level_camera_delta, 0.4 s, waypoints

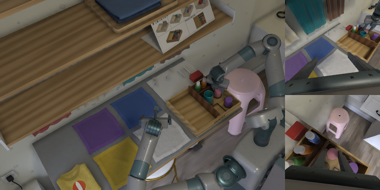R 359 1527 1243, 17 94 30, 87 0 -49, 44. L -40 1359 937, 4 70 72, 100 0 -6, 128. Base. Camera 1588, -7 78 63, 100 8 0

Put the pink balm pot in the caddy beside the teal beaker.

R500503500500500500495 L500500500500500500500 B500500500
